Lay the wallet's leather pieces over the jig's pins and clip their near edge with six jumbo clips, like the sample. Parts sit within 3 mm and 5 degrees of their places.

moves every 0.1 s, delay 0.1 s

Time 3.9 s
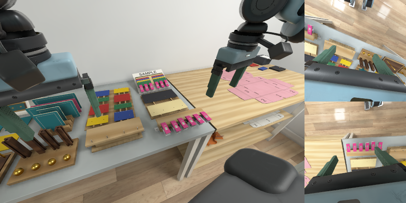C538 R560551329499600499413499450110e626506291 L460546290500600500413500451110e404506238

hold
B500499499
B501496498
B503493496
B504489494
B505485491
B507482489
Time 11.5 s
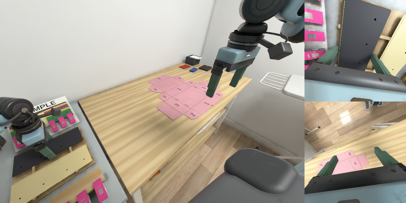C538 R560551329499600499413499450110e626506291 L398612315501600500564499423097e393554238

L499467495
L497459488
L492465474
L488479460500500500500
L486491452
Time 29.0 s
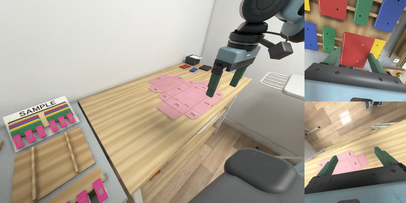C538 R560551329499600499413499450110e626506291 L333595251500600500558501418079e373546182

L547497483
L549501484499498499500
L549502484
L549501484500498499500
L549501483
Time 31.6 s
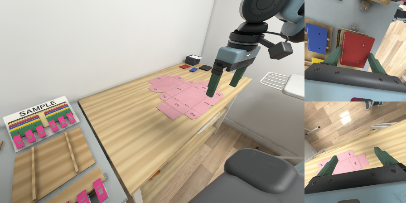C538 R560551329499600499413499450110e626506291 L391599229500600500564500423079e379545153

L500501500
hold
hold
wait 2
L498491502
L493483507500501500490
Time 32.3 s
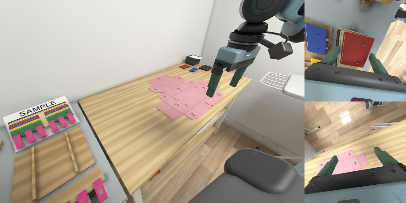C538 R560551329499600499413499450110e626506291 L391599229500600500564500423087e379545153

L481485519500502500500e492499518
L469491531500503500500e490500529
L463496537500504500500e490503535
L462502537500503500500e491504536
L466513534500503500500e493504534
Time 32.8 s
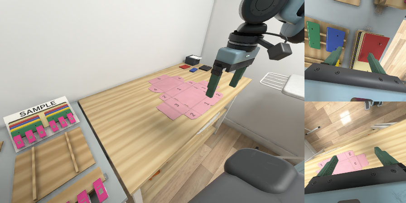C538 R560551330499600499413499450110e626507291 L377594244500600500560500420077e374546169

L472521528500503501500e496508527
L481524518e498507519
L491523508e500507507
L497515502e500504502
L500508500
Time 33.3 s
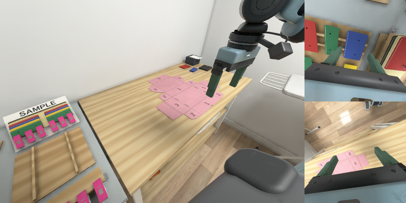C538 R560551329499600499413499450110e626506291 L366604254500600500558500418077e373549178

hold
hold
hold
L500507501
L499514501500501499500
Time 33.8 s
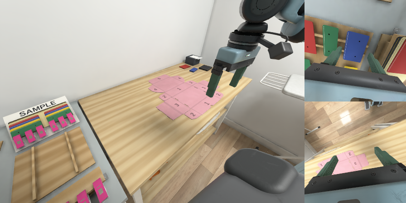C538 R560551329499600499413499450110e626506291 L366606255500600500558500418077e373549177

L499516501
L500513500
L500508500
hold
L500501500
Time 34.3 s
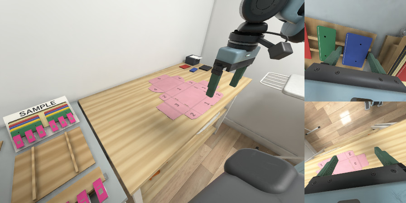C538 R560551329499600499413499450110e626506291 L366612255501600500557500418077e373551178

L500501500500500500488
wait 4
L500500500500500500497
hold
hold
L500491500
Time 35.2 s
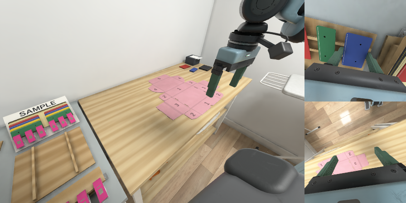C538 R560551329499600499413499450110e626506291 L366612255501600500557500418067e373551178

L501481499
L504468497
L508459493500499500500
L519465482500498500500
L529477472500497500500
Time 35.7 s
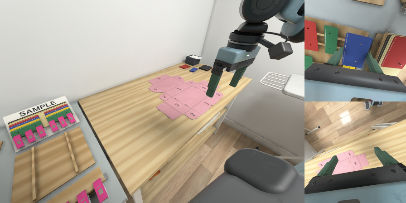C538 R560551329499600499413499450110e626506291 L370596251500600500558500419067e373547173

L534489466500497500500
L536497465500496500500
L535501467500496499500
L531503471499497499500
L523506478
